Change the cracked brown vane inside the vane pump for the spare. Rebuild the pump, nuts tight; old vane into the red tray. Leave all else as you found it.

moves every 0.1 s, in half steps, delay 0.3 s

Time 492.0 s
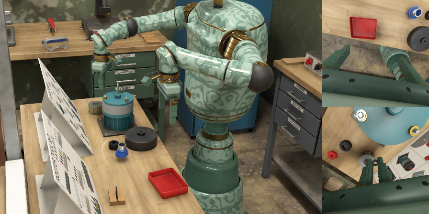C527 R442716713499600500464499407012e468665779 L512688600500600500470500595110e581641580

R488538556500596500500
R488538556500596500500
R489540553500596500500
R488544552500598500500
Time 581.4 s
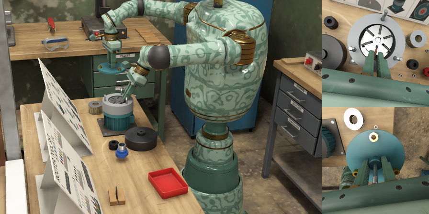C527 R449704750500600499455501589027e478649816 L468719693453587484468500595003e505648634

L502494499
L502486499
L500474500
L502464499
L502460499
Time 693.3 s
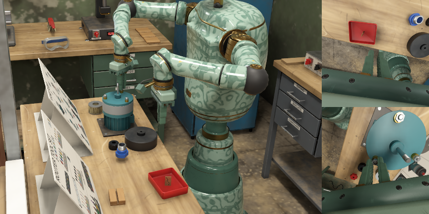C527 R464712705499600500437499423012e466642776 L507694598500600500467500594010e577644580

R501504502500602500500
R501504502502602499500e506466484
R501504502502604499500
R501504502500604500500
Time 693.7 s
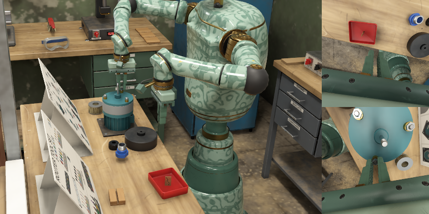C527 R464712705500600500401500490012e466636774 L508694598500600500467500594010e577644580

R501504502500602500500
R501504502500602500500
R501504502502604499500
R501504502502602499500
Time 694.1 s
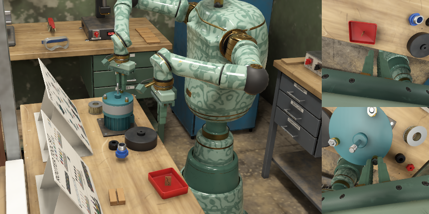C527 R464712705500600500422500563012e468628771 L508694598500600500467500594010e577644580

R499504502500602500500e509478487
R499504502500602500500e503494495
R499504504502596499500e501500496
R499504504502560499500
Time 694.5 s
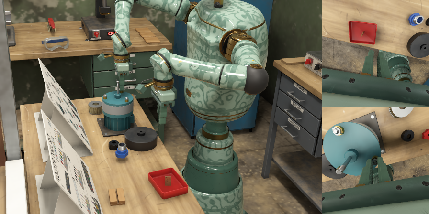C527 R464712705500600500488500599012e470622767 L508694598500600500467500594010e577644580

R499504504501520502500
hold
hold
R499504504502502499511
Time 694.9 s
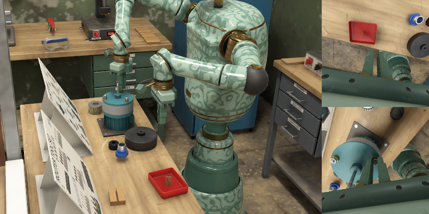C527 R464712705501600499550500587012e471620766 L508694598500600500467500594010e577644580

hold
hold
hold
R502498499500492500500
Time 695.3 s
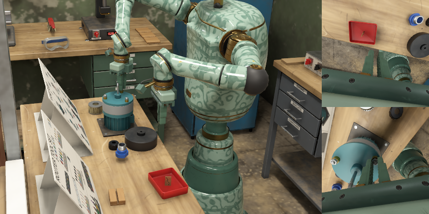C527 R464712705500600499551500586014e471620766 L508694598500600500467500594010e577644580

R502498499500454500500
R500500500500416500500
R500500500500398500500
R500500500499394498500
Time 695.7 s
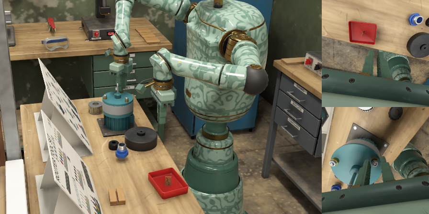C527 R464713705500600500549500587023e471620766 L507694598500600500467500594010e577644580

R500500500499396498500
R502500499498398501500
R502498499498396501500
R500498500500396500500
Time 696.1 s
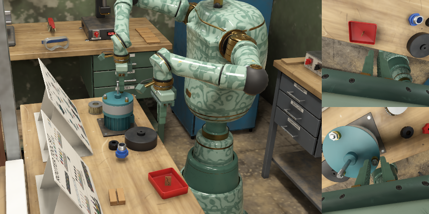C527 R464713705501600500479500598023e468627770 L507694598500600500467500594010e577644580

R500500500500396500500
R500500500500396500500
R500500500500396500500
R502500499500396500500
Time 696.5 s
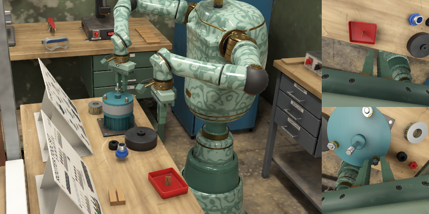C527 R464713705500600500415500553023e466635773 L507694598500600500467500594010e577644580

R502500501500396500500
R500500500500396500500
R500500500500394500500
R500498500498396501500
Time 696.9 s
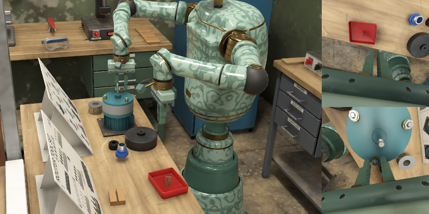C527 R464713705500600500403500476023e466642775 L507694598500600500467500594010e577644580

R502498499498396501500
R502500499500394500500
R500500500500394500500
R500500500500396500500
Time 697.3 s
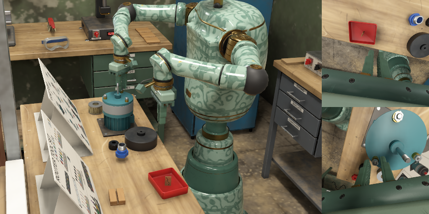C527 R464713705500600500450500414023e465648777 L507694598500600500467500594010e577644580

R501500502500396500500
R502498499498398501500
R502498499498396501500
R500500500500396500500
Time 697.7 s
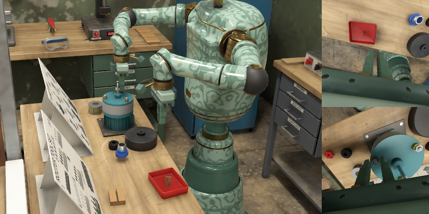C527 R464713705500600500528500404023e466654777 L507694598500600500467500594010e577644580

R500500500500396500500
R500500500500402500500
R501500502500440500500
R502500501500480500500
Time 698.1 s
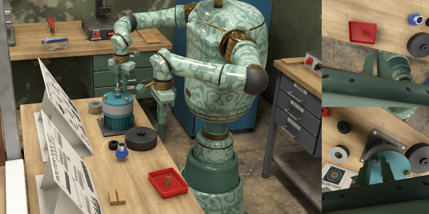C527 R464713705500600500588500453023e467660777 L507694598500600500467500594010e577644580

hold
hold
R500498500500500500477
hold
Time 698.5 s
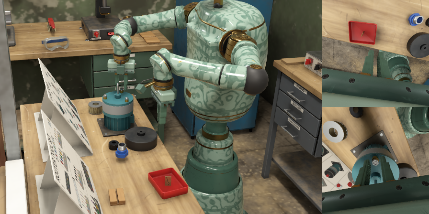C527 R464713705501600500600499499023e467664777 L507694598500600500467500594010e577644580

hold
hold
R500500500500508500500
R500500500500546500500
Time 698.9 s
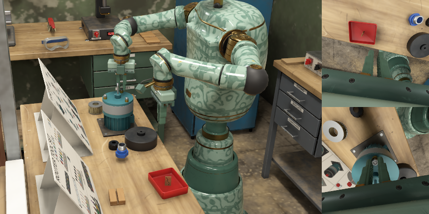C527 R464713705501600500600499499012e467664777 L507694598500600500467500594010e577644580

R500500500500586500500
R500500500500602500500
R500500500501604502500
R500500500501606502500
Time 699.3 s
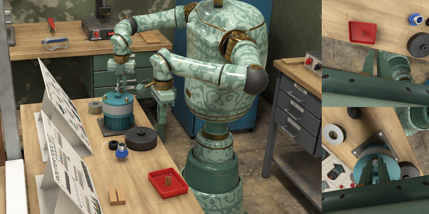C527 R464713705501600500599499484012e467663777 L507694598500600500467500594010e577644580

R502500499500604500500
R502500499500604500500
R502500499500606500500
R502500499500606500500
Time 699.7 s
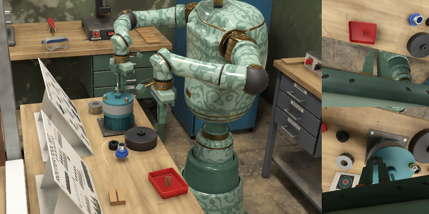C527 R464713705500600500558500418012e466656777 L507694598500600500467500594010e577644580

R502500499500604500500
R502500499500604500500
R502500499500604500500
R501500498499604498500
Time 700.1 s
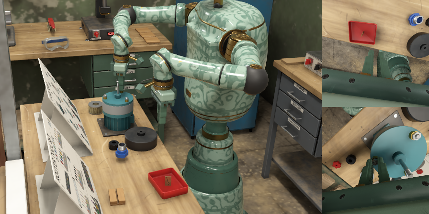C527 R464713705499600500481500402012e466650777 L507694598500600500467500594010e577644580

R501500498499604498500
R501500498500606500500
R499500498500606500500
R499500498500604500500
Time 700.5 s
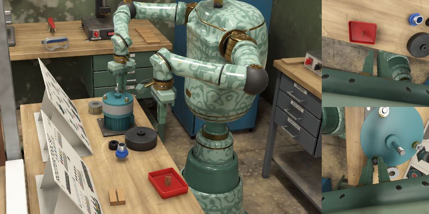C527 R464713705500600500416500445012e466643776 L507694598500600500467500594010e577644580

R499500498500604500500
R499500498500606500500
R499500498500604500500
R499500498500606500500
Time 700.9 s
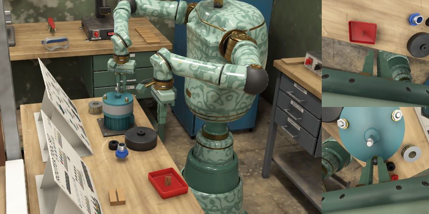C527 R464713705500600500403500522012e466637774 L508694598500600500467500594010e577644580

R498500499501606502500
R498500499501604502500
R498500499501604502500
R498500501500604500500
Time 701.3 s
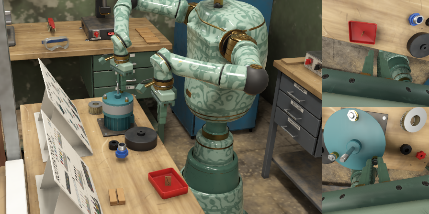C527 R464713705501600500449501586012e467630772 L508694598500600500467500594010e577644580

R498500501500598500500
R498500501502560501500
R498500501501520502500
hold
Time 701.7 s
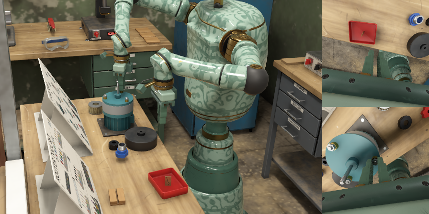C527 R464713705501600499526500596012e469623768 L508694598500600500467500594010e577644580

hold
R498500501500498500511
hold
hold
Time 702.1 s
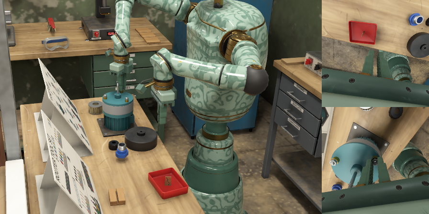C527 R464713705500600500552500586012e470621766 L508694598500600500467500594010e577644580

hold
R502498499500492500500
R502498499500456500500
R500500500500416500500
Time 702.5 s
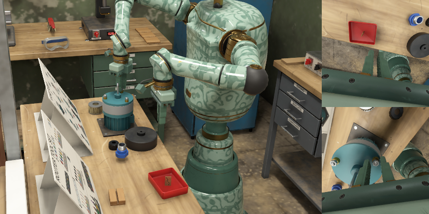C527 R464713705501600500551500586023e470621766 L507694598500600500467500594010e577644580

R501500502500398500500
R501500502500396500500
R500500500500396500500
R502500499500394500500
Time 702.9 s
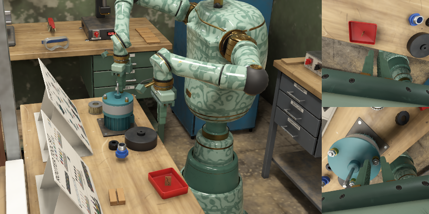C527 R464713705500600500520500598023e469624768 L507694598500600500467500594010e577644580

R500500500500394500500
R501500502499396498500
R501500502499396498500
R500500500500396500500
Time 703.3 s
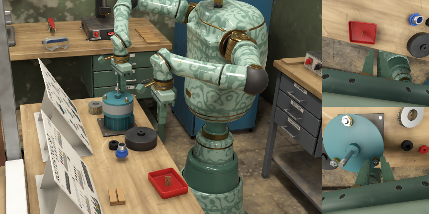C527 R464713705500600500443500582023e467632772 L507694598500600500467500594010e577644580

R502500499498396501500
R502500499498396501500
R501500502500394500500
R500500500500394500500
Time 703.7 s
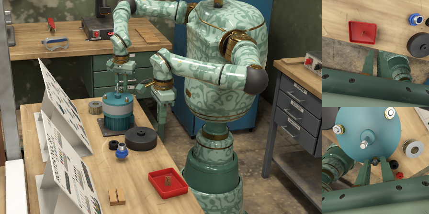C527 R464713705500600500401500516023e466639774 L507694598500600500467500594010e577644580

R502500499500396500500
R502500499500396500500
R501500502498396501500
R501500502498398501500
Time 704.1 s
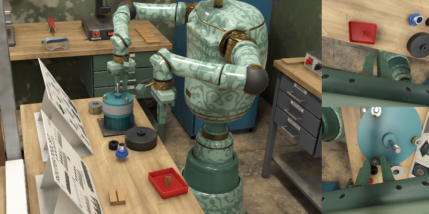C527 R464713705500600500420500440023e465646776 L507694598500600500467500594010e577644580

R500498500500396500500
R500498500501396502500
R502500499498394501500
R502500499500394500500
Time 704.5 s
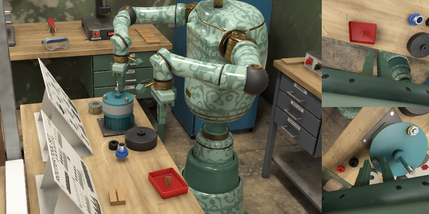C527 R464713705500600500488500401023e466652777 L507694598500600500467500594010e577644580

R500500500500396500500
R500500500500396500500
R502500501498396501500
R502500501498402501500
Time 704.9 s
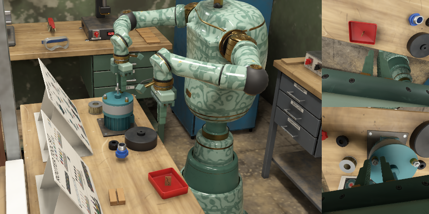C527 R464713705500600500563500423023e466658777 L507694598500600500467500594010e577644580

R500500500500438500500
hold
hold
hold
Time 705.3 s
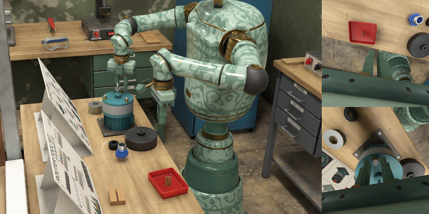C527 R464713705500600499599500490023e467664777 L507694598500600500467500594010e577644580

R501498502500500500477
hold
hold
hold
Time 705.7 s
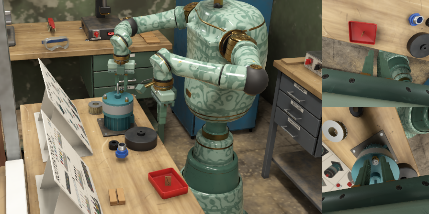C527 R464713705500600500600500499023e467665777 L507694598500600500467500594010e577644580

R501498502500508500500
R501498502500546500500
R501498502500584500500
R501500502500602500500
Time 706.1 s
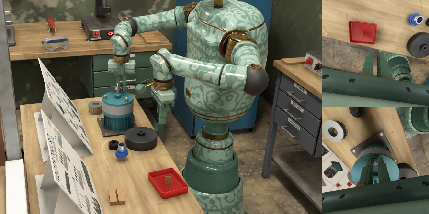C527 R464713705500600500600500498012e468665777 L507694598500600500467500594010e577644580

R501500502502606499500
R502500501502604499500
R502500501502604499500
R502500501500604500500
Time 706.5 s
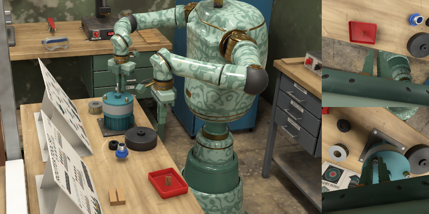C527 R464713705500600499579499439012e467660778 L507694598500600500467500594010e577644580

R502500501500604500500
R502500501502604499500
R504500499502604499500
R504500499500606500500
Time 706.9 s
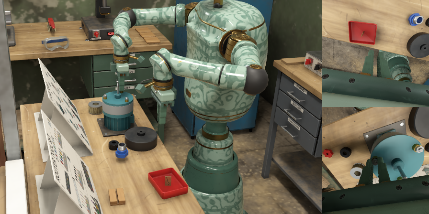C527 R464713705500600499511499401012e466654777 L507694598500600500467500594010e577644580

R504500499500604500500
R504500499500604500500
R504500499500604500500
R502500499499604498500
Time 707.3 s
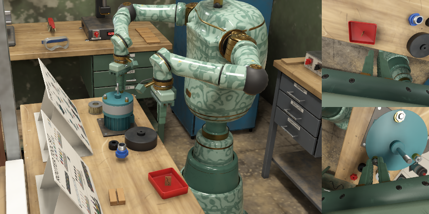C527 R464713705499600500436500423012e465647776 L507694598500600500467500594010e577644580

R501500498499604498500
R501500498500604500500
R501500498500604500500
R501500498500604500500
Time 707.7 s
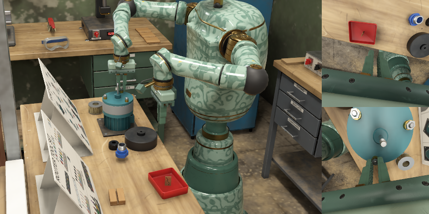C527 R464713705500600500400500493012e466641775 L507694598500600500467500594010e577644580

R501500498500604500500
R499500498500606500500
R500500500500606500500
R500500500500604500500
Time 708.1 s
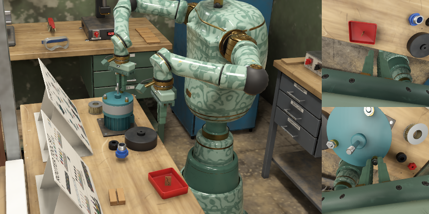C527 R464713705500600500426500567012e466634773 L507694598500600500467500594010e577644580

R500500500502604499500
R500500500502604501500
R500500500501598502500
R499500502501560502500
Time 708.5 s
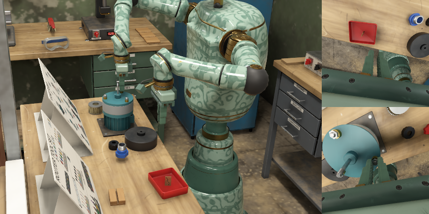C527 R464713705501600500497500600012e468628770 L508694598500600500467500594010e577644580

R499500502500520500500
hold
hold
R499498502500498500511
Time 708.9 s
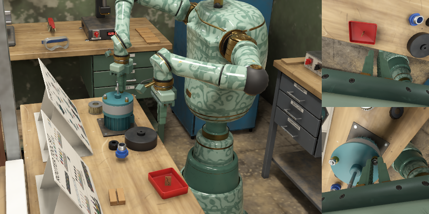C527 R464713705500600499551500586012e470622767 L508694598500600500467500594010e577644580

hold
hold
R502500499
R502500499501476502500
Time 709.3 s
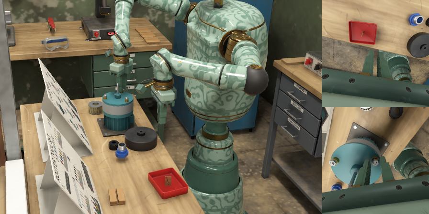C527 R464713705501600499551500586023e470622767 L507694598500600500467500594010e577644580

R502500499500434500500
R500500500500404500500
R501500502500396500500
R501500502500396500500
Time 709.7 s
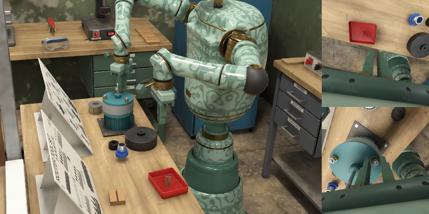C527 R464713705500600500538500593023e470622767 L507694598500600500467500594010e577644580

R502500499500394500500
R502498499500394500500
R500498500500396500500
R500500500500396500500
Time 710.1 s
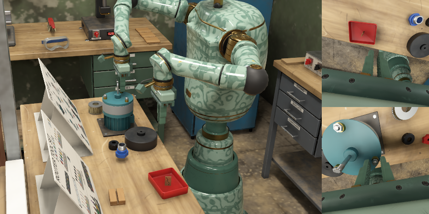C527 R464713705500600500461500592023e467630771 L507694598500600500467500594010e577644580

R500500500500394500500
R500500500500394500500e497526505
R501500502500396500500
R502500501500396500500
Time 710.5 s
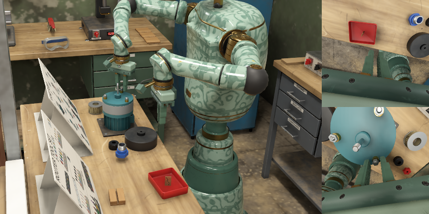C527 R464713705500600500407500536023e466637774 L507694598500600500467500594010e577644580

R502500499500394500500
R502500499500396500500
R500500500500396500500
R500500500500396500500
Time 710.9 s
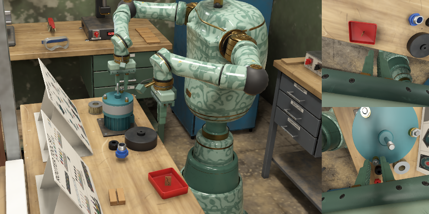C527 R464713705500600500410500457023e466643775 L507694598500600500467500594010e577644580

R501500502500396500500
R501500502500396500500
R500500500500396500500
R502498499498394501500
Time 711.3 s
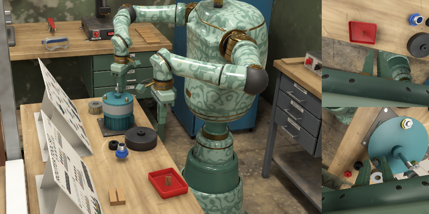C527 R464713705500600500469500405023e466649776 L507694598500600500467500594010e577644580

R502498499498396501500
R501500502500394500500
R502500499500394500500
R502500499500396500500
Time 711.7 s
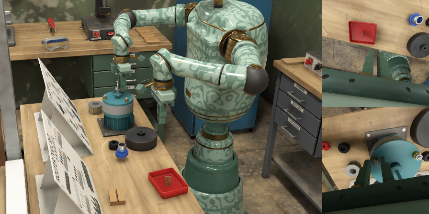C527 R464713705500600500546500411023e466655777 L507694598500600500467500594010e577644580

R500500500500396500500
R500500500500420500500
R502500501500462500500
hold
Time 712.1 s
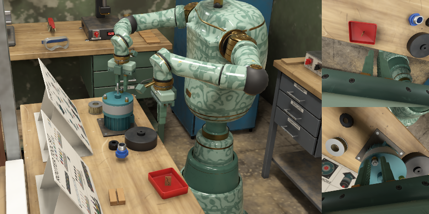C527 R464713705500600500596500472023e467661777 L507694598500600500467500594010e577644580

hold
hold
R500498500500502500477
hold
hold
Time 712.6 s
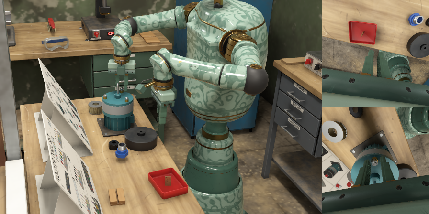C527 R464714705500600500600500499023e467664777 L507694598500600500467500594010e577644580

hold
R502500499500524500500
R502500499500566500500
R502500499500594500500
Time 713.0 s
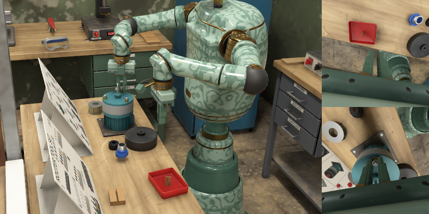C527 R464713705500600500600500498012e467664777 L507694598500600500467500594010e577644580

R502500499500604500500
R502500499500606500500
R502500499500606500500
R502500499500604500500
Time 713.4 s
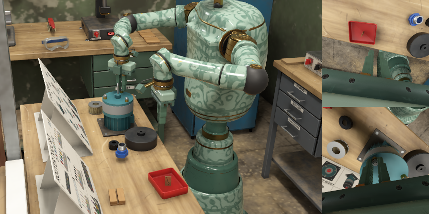C527 R464713705500600500585500448012e467660777 L507694598500600500467500594010e577644580

R502500499500604500500
R502500499500604500500
R502500499500604500500
R502500499500604500500
